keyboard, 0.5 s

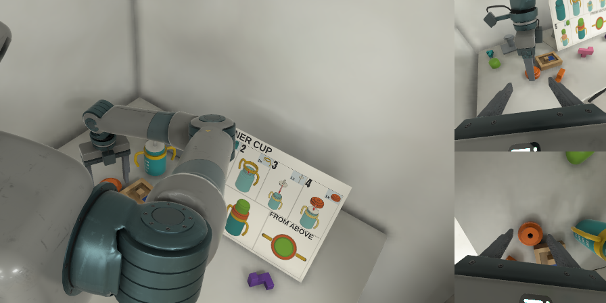R -245 951 802, 0 100 -1, 87 0 49, 92. L -356 879 733, 66 57 49, 59 0 -80, 98. Base. Camera 986, 8 69 72, 99 -12 0

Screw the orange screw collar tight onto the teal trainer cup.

R> f10
